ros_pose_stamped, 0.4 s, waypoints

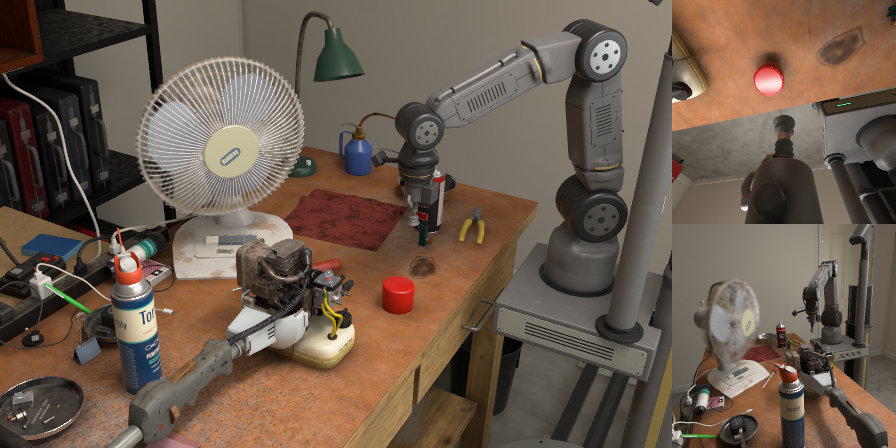R 332 278 177, 0 0 -100, 0 -100 0, 40. Base. Camera -185 1475 868, 44 -76 -47, -86 -50 1
pose: {position: {x: 0.3320, y: 0.2781, z: 0.1774}, orientation: {x: 1.000, y: 0.000, z: -0.002, w: 0.002}}
gripper: {position: 0.0400}
base: {forward: 0.0000, left: 0.0000, turn_left: 0.000}

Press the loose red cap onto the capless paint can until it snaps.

pose: {position: {x: 0.3410, y: 0.3066, z: 0.0970}, orientation: {x: 1.000, y: 0.000, z: 0.000, w: 0.000}}
